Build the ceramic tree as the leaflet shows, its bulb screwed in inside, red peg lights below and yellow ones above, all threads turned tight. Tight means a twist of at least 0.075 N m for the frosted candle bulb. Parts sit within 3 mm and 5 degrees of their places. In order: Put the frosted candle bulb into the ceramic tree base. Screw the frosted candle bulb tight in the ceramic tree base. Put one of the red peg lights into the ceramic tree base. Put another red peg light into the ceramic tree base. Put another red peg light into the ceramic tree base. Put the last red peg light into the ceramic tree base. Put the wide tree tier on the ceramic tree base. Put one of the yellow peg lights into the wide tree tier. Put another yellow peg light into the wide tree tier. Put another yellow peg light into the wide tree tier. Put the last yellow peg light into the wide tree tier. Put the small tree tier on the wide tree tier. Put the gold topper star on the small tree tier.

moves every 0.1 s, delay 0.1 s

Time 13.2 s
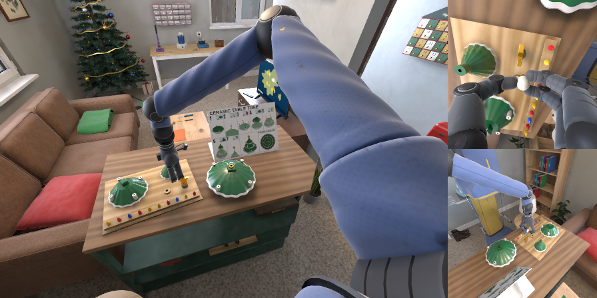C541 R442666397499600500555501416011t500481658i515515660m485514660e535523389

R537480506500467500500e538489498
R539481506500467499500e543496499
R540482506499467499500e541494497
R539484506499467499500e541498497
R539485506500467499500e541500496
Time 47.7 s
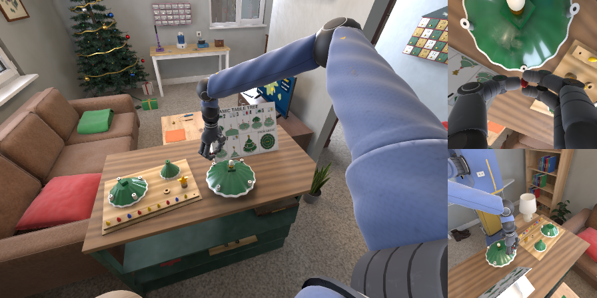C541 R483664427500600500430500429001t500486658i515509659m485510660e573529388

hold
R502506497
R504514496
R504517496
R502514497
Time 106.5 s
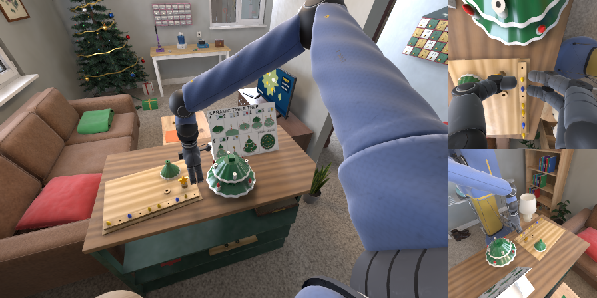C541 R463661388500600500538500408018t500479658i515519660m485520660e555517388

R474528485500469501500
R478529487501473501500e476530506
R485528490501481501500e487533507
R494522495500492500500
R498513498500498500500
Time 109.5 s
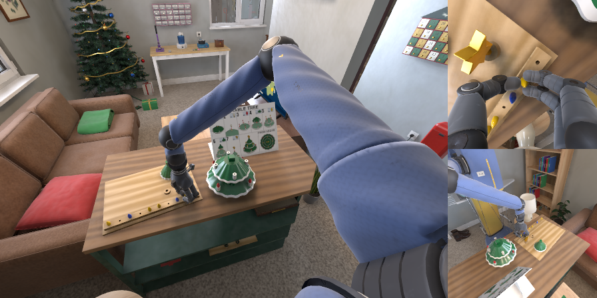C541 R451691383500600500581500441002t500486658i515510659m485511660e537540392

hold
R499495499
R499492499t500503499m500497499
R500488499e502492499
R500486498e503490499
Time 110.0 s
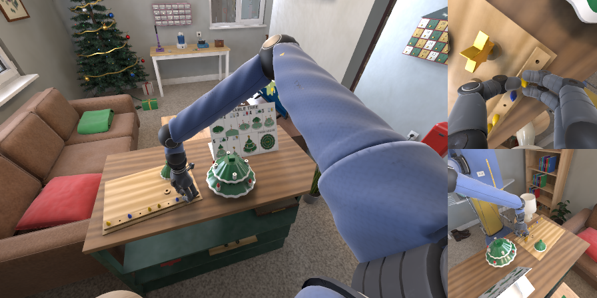C541 R451689383500600500581500441001t500487658i515509659m485511660e538539392

R499484498e503491499
R499485499e502492499
R500490500
hold
hold
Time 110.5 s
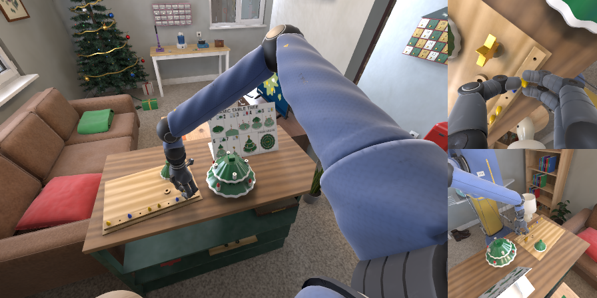C541 R451683384500600500581500441000t500487658i515509659m485511660e539533391

hold
hold
R501488500500498500500
R505476503500496500500
R513466509500491500500
R520462515500486500500
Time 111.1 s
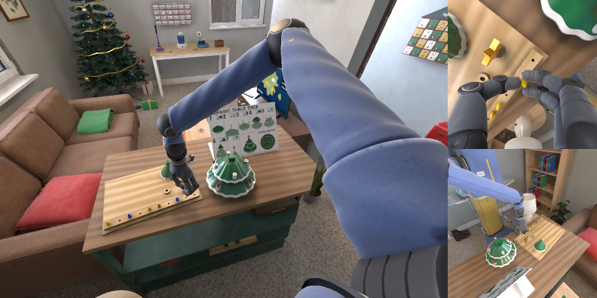C541 R453677385500600500583500445000t500487658i515509659m485511660e541530390

R527462521500481500500e540485497
R533464525500478500500e545488496
R536469528500476500500e541486494
R536470529500475499500e542493494
R536472529500474499500e541497494
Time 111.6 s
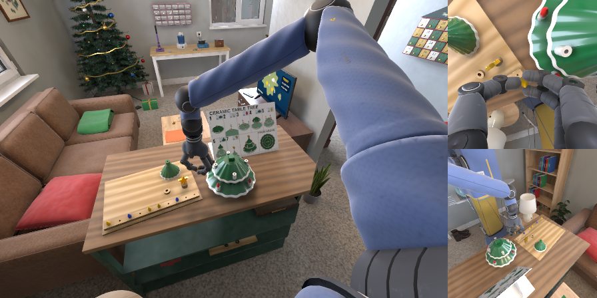C541 R469658398499600500598501481000t500487658i515509659m485511660e562519388

R538474529500474499500e541499493
R539475531500473500500e539499492
R540479530499473500500e534497491
R539482530500473499500
R536486529501474499500e524500493
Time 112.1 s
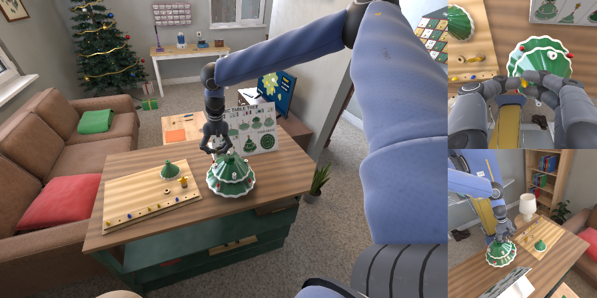C541 R490646415499600499595501530000t500487658i515509659m485511660e584516383

R530492524501479499500e522512497
R523499517500484499500
R513507509500491499500
R504510503
R500507499501499500500
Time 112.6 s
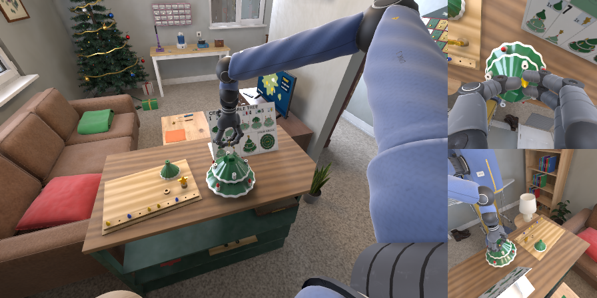C541 R503645425500600499582500557000t500487658i515509659m485511660e593518380

hold
hold
hold
R497506502
R495514505
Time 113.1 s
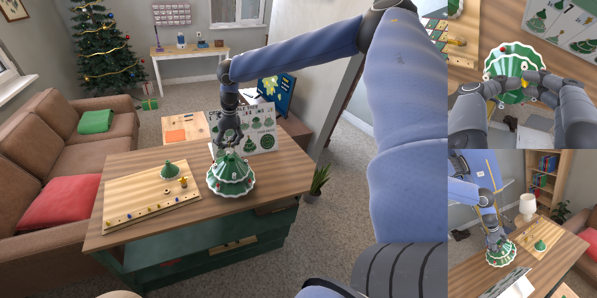C541 R503647426500600500582500558000t500487658i515509659m485511660e594519381

R496517504
R497515502
R499511500
R500506499
R500504498
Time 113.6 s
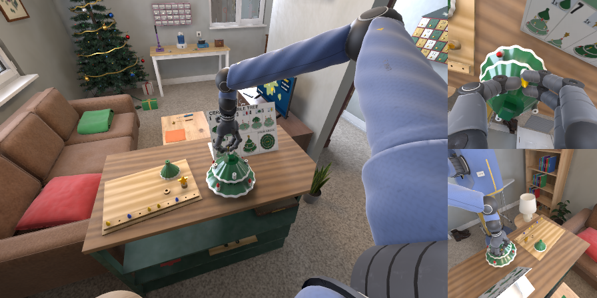C541 R502655428500600500582500557000t500487658i515509659m485511660e591524383

R499504498
R499502499
hold
hold
hold
R499500498
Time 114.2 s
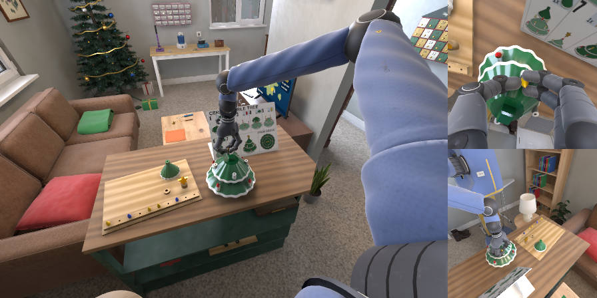C541 R502657428500600500582500557000t500487658i515509659m485511660e591525383

R499502498
R499503499
R499502499
hold
R500499498
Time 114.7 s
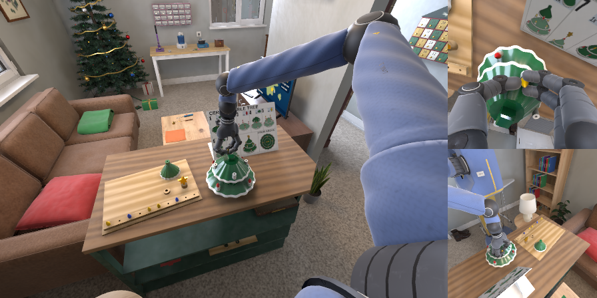C541 R502659428500600500582500557000t500487658i515509659m485511660e590526384

Rt500500499i500501500m500500499
Rt500496500i500507500m500505500
Rt500492501i500510501m500509501
Rt500492501i500510501m500509501
Ri500507501
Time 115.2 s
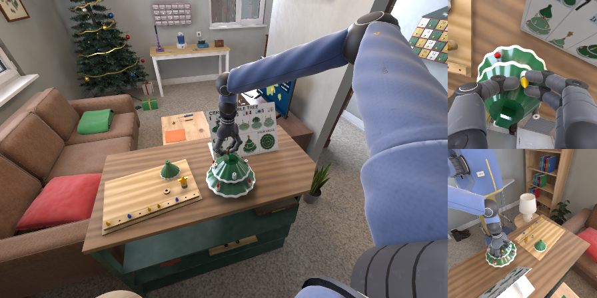C541 R502659428500600500582500558011t500482658i515516660m485516660e590526384

R499498499t500498500i500503500m500502500
hold
hold
hold
R500492499
R499484499
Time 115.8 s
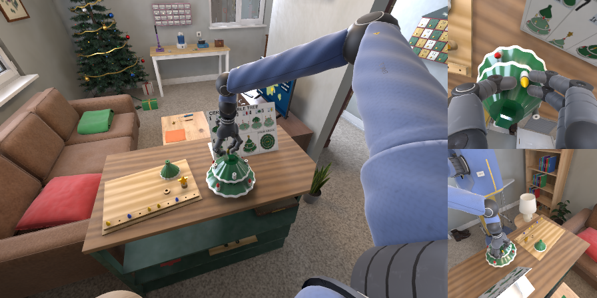C541 R502659428500600500582500557019t500479659i515520660m485520660e590526384

R498478498
R497477496500502499500e498489498
R489480491500507499500e493491500
R478484484500513500500e489495502
R468492476499519500500
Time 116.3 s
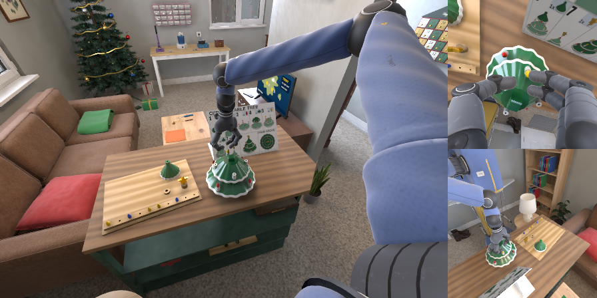C541 R498649426500600500586500551019t500479659i515520660m485520660e590521382

R461497471500524500500
R458503469500526499500
R456505469500527500500
R456507468500527500500e466512510
R458508469500526500500e466510508
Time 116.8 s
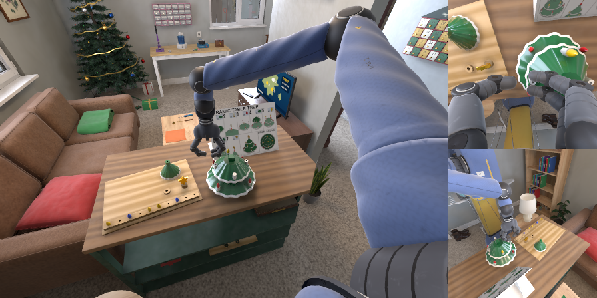C541 R477650410500600500600500507019t500479659i515520660m485520660e577524387

R458510468500526500500
R458511468500527501500
R458512469500526501500
R457513469500526500500
R458514470500526500500e459517504
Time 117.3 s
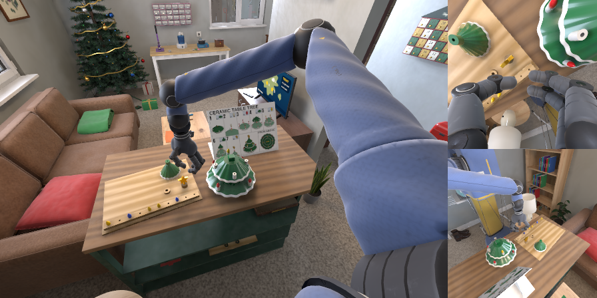C541 R455656394500600500591500459019t500479659i515520660m485520660e558530391

R459516470500525500500
R460517470500525501500
R460519469500525501500e461523500
R462521471501524500500e454509496
R464523474501523500500e457509495
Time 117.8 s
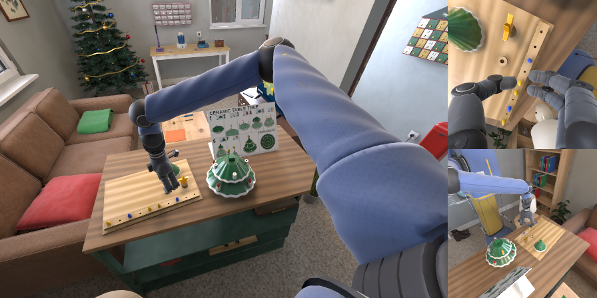C541 R435665380500600499566500425019t500479659i515520660m485520660e535541392

R470524478500519500500e467518496
R479523483500513501500
R489521490500507501500
R496516497
R499509498
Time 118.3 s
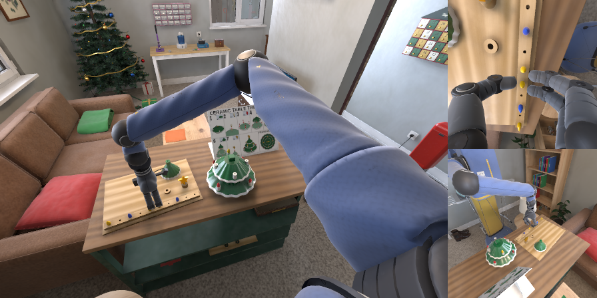C541 R422679370500600499540499408019t500479659i515520660m485520660e519548390

hold
hold
hold
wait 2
R500499500
hold
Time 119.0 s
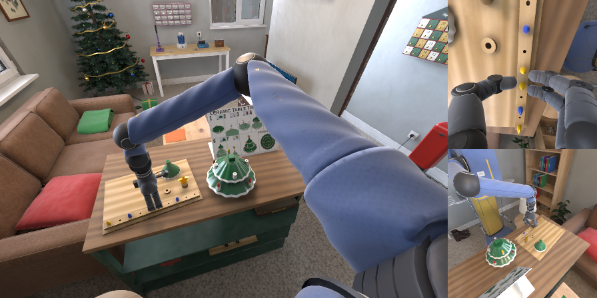C541 R421680370500600499540500409019t500479659i515520660m485520660e518550390

hold
hold
R502508501
R504518502
R504521501
R502518500
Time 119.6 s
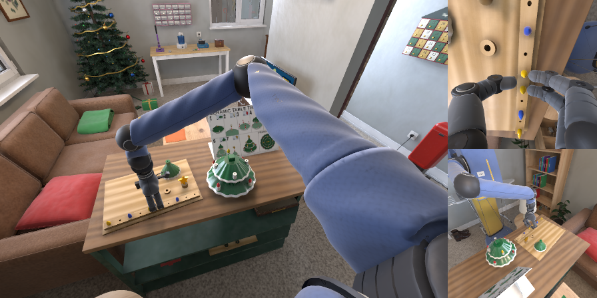C541 R422684371500600499540500409019t500479659i515520660m485520660e519553390

R500513499
R499508499
R499503499
hold
Rt500505500i500496500m500495500
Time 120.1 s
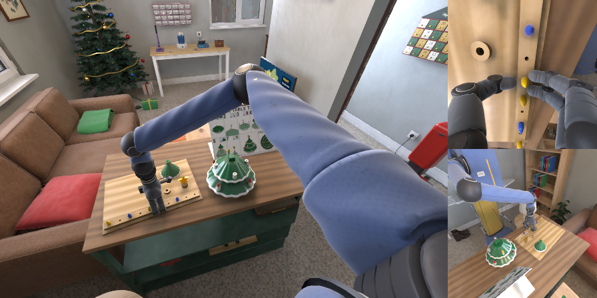C541 R423691371500600499540499409019t500479659i515520660m485520660e519557390

R500499499t500506500i500495500
Rm500495500
Rt500504500i500495500m500495500
Rt500503500i500495500m500495500
Rt500503500i500495500m500495500
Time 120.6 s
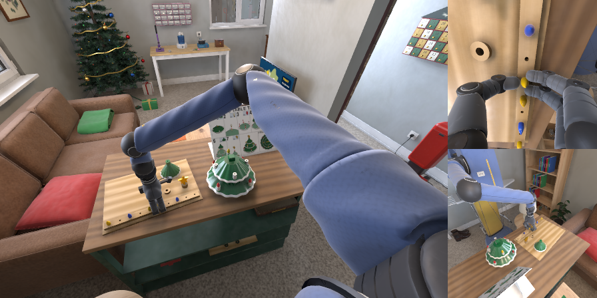C541 R423691371500600499540500409008t500484659i515515660m485514660e519557390

Rt500504500i500495500m500494500
Rt500499500i500495500
Rt500500499i500499499m500499499
Rt500502498i500499499m500498498
Rt500504497i500498498m500498497
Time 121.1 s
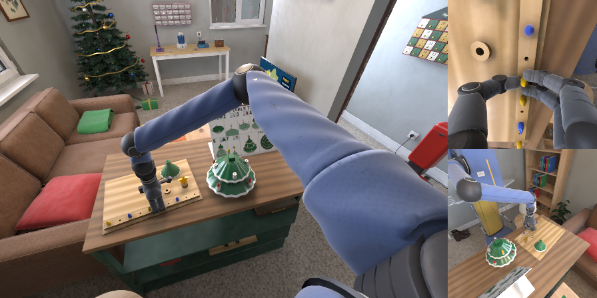C541 R423691371500600499540500409002t500485659i515510661m485509661e519557390

hold
Rt500504498m500497498
R499495498m500497499
R499492498
R500488499
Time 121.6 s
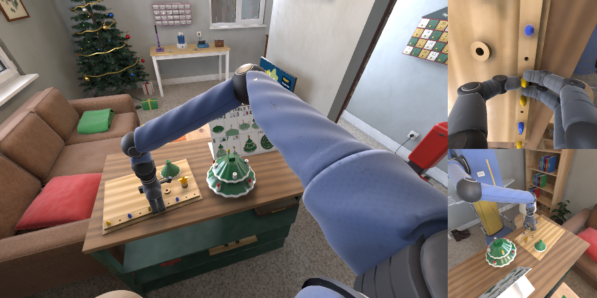C541 R423691371500600499540500409001t500487658i515510660m485509660e519557390

R500486499
R500485499e501490500
R499485499
R499490499
R500496499
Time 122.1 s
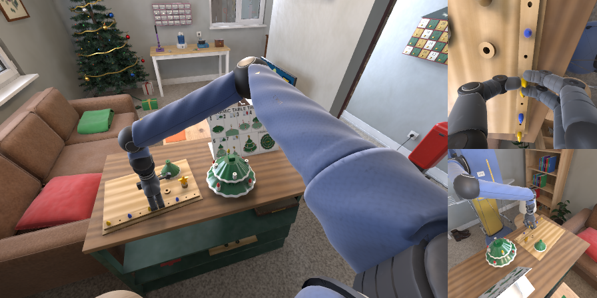C541 R423684371500600500540500409000t500487658i515510660m485509660e519552390

hold
hold
R505490501500502500500
R511480505500504500500
R522473512501507500500
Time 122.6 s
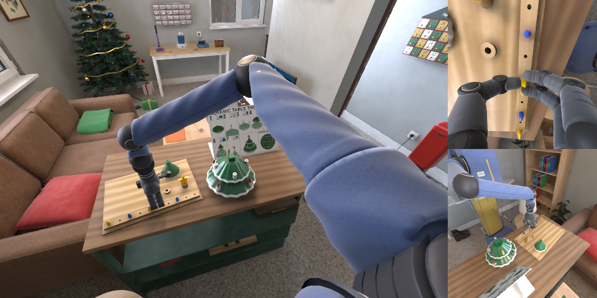C541 R424682371500600499540500408000t500487658i515510660m485509660e521551390

R531471517500509499500
R537470521500511500500e542482504
R540471523500513500500e547482503
R541472523500513499500e545484501
R542473523499513499500e545484499
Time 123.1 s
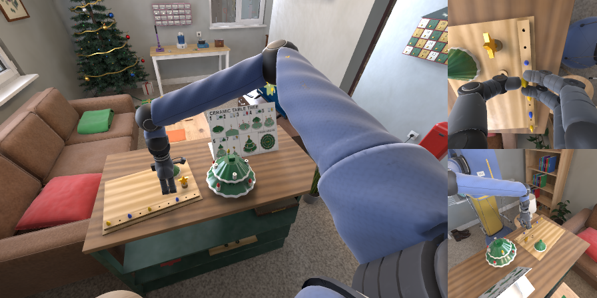C541 R440667381499600500522501403000t500487658i515510660m485509660e541541392

R541473524500513499500e541472496
R543474524500513499500e539470493
R543474524500514499500e543480493
R543476524499514499500e545490493
R542478525500513500500e543492492
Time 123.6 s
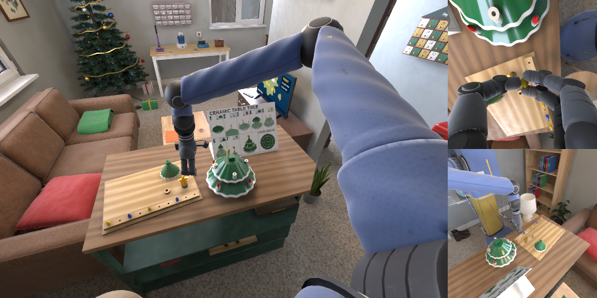C541 R464653395500600500497500400000t500487658i515510660m485509660e565529390

R541480523500512499500
R535484519500511499500
R526489515500509499500
R515499508500505499500
R506506503500502499500
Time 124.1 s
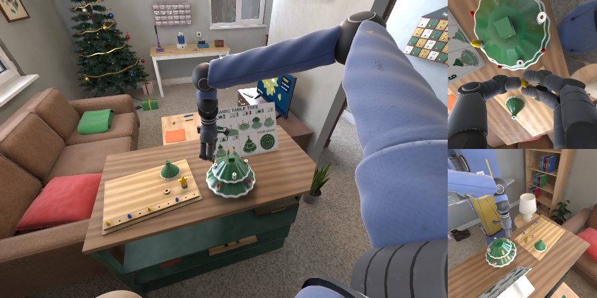C541 R483645407499600500476499403000t500487658i515510660m485509660e585526385

R502506500
R500501499
R500499498501500500500
hold
hold
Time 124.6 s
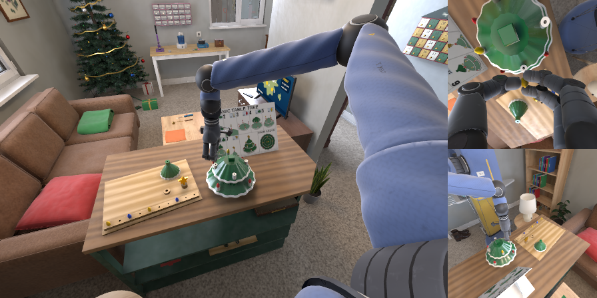C541 R485647408500600500474500403000t500487658i515510660m485509660e586528385

hold
hold
hold
R498498498
hold
hold
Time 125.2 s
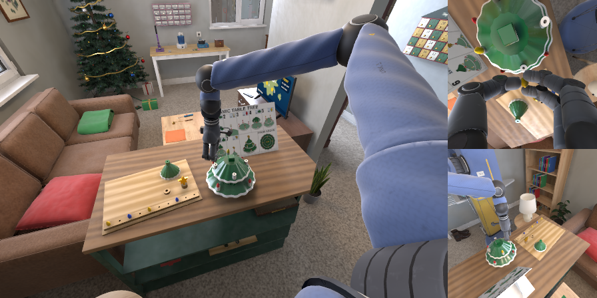C541 R485647408500600500474500403000t500487658i515510660m485509660e586528385

hold
R503506499
R506513498
R506517498e503509501
R504516498
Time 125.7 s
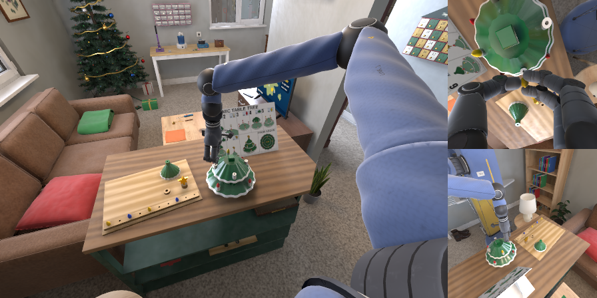C541 R487651408500600500474500403000t500487658i515510660m485509660e587529386

R501511498
R500507498
R499504499
R500504499
hold
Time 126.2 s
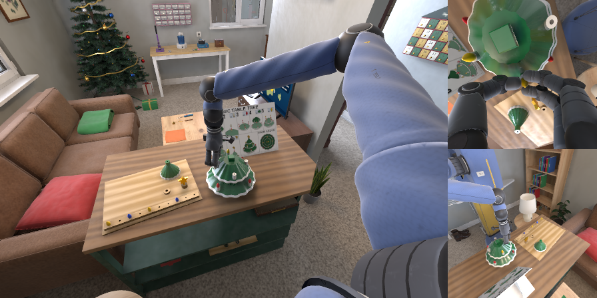C541 R488657408500600500474500403000t500487658i515510660m485509660e587532386

hold
hold
hold
R499501498
R499502498
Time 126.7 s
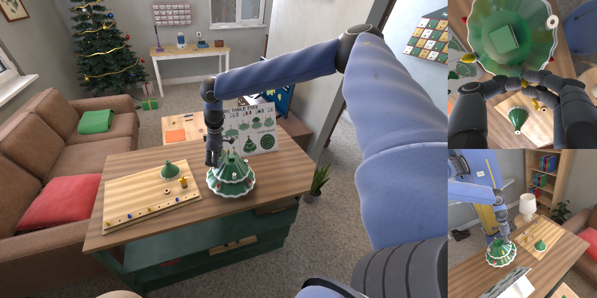C541 R488657408500600500474500403000t500487658i515510660m485509660e587533386

R499503499
R499503499
hold
hold
Rt500500499i500500499m500501499
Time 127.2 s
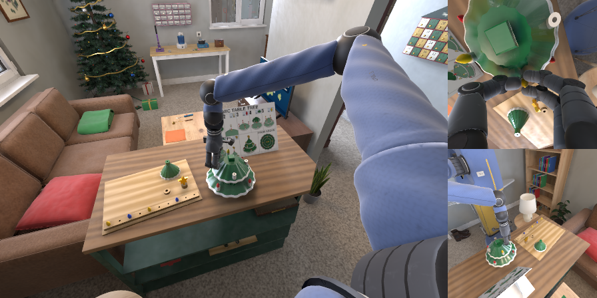C541 R488659408500600500474500403000t500487658i515510660m485509660e586534387

Rt500496500i500505500m500506500
Rt500492501i500509500m500510500
Ri500509501m500510501
hold
Rt500498500
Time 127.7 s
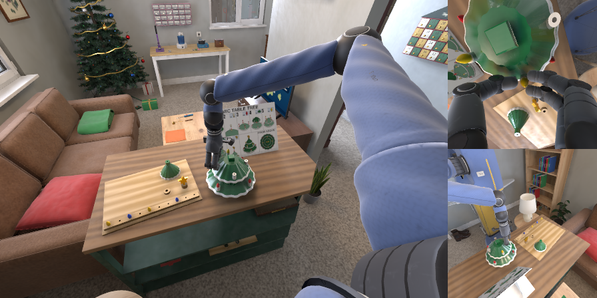C541 R488659408500600500474500403016t500480659i515518660m485518660e586534387

Rm500501500
Ri500500499
Ri500499500
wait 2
R500492499
R500485499
R499480498
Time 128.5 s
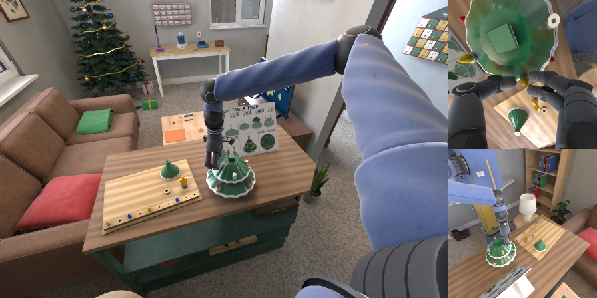C541 R488657408500600500474500403018t500479659i515519660m485520660e587533386

R496480496500499500500
R488485493500497500500e491490500
R479492488500495500500e481493503
R468499482500492499500
R460503477500490499500
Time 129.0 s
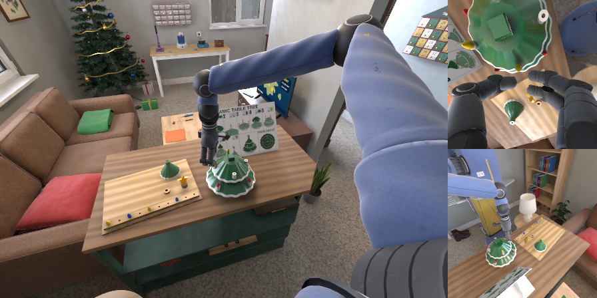C541 R481650404500600500479500402018t500479659i515519660m485520660e583528386

R456507474500489500500
R455510474500489500500e458506508
R455511474500489500500e456507507
R454512473500488501500e455508505
R454513473500488501500e454509503
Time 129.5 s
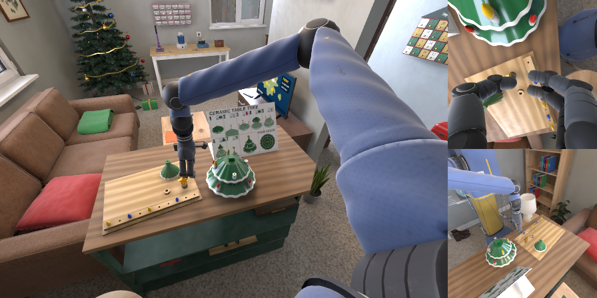C541 R458656391501600500500500400018t500479659i515519660m485520660e561530390

R455513475500489501500e453510501
R455514475500489501500
R455516474500489501500
R456516475500489500500
R456518474500489500500
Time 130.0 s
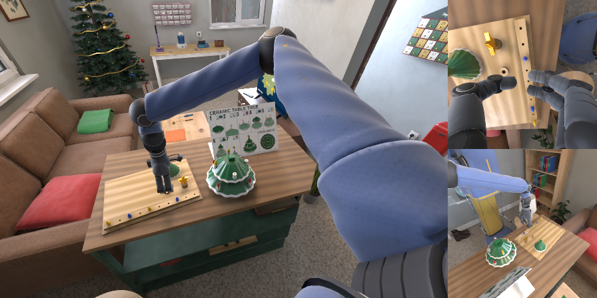C541 R434664378500600500521500402018t500479659i515519660m485520660e535534391

R457519475500489501500e454513493
R460520477501490501500
R468519481501492501500
R477518486500494501500
R488516493
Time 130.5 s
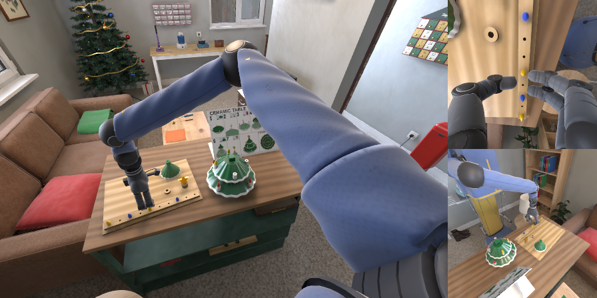C541 R415674367501600500537500407018t500479659i515519660m485520660e511542387

R496514496
R499508499
R499502499501499500500
hold
R500498498500500500500
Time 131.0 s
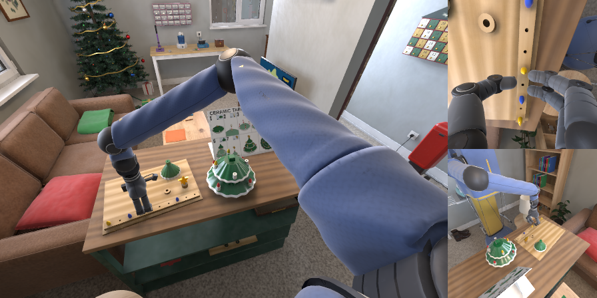C541 R412681366500600500541500409018t500479659i515519660m485520660e507546386

R500500499
R503508501
R505517502
R504520501
R501517500
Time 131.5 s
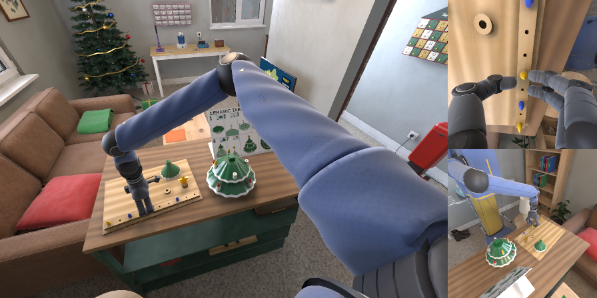C541 R413686366500600499540499409018t500479659i515519660m485520660e507549387

R500512499
R500508498
hold
hold
R499499499t500504500i500496500m500496500
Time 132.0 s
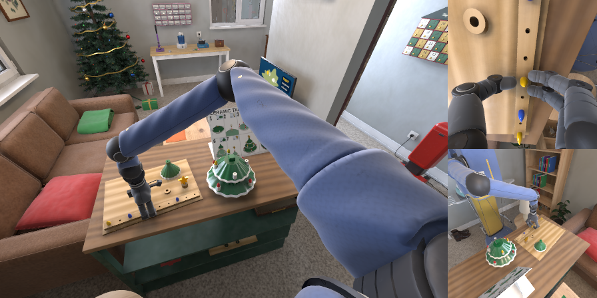C541 R414691366500600500540500408018t500479659i515519660m485520660e507554387

Rt500505500i500495500m500495500
Rt500505500i500495500m500495500
Rt500504500i500495500m500495500
Rt500503500i500495500m500495500
Rt500503500i500495500m500495500
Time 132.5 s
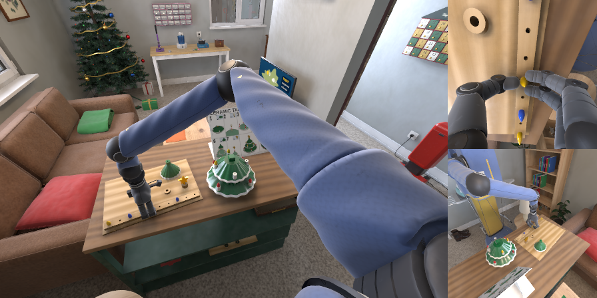C541 R413691366500600500540500408007t500484659i515513660m485514660e507554387

Rt500504500i500495500m500495500
Rt500499500i500495500m500495500
R500499499t500501499i500499499m500499499
Rt500502498i500498498m500498498
hold
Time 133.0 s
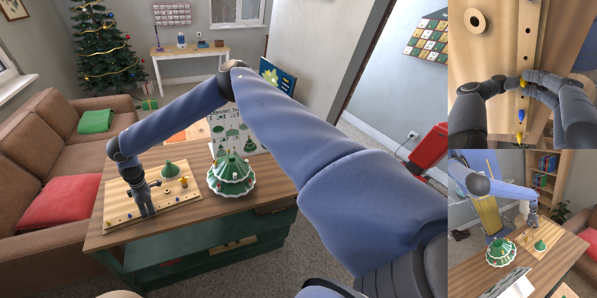C541 R413691367500600500540500408002t500485659i515509661m485510661e507554387

Rt500505498i500497498m500497498
R500498499
R500495499e500497500
R499492499e498494499
R499489498
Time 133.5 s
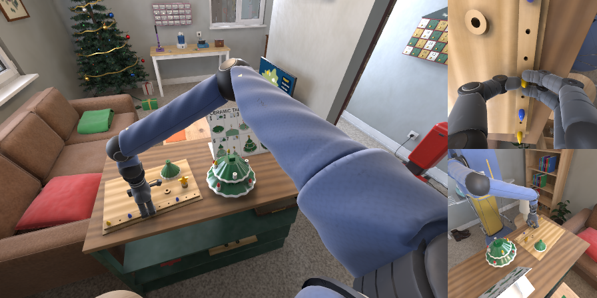C541 R414690367500600500540500408000t500487658i515508660m485510660e507553387

R500487498
R500484499
R499484499t500502499
R499490499
hold
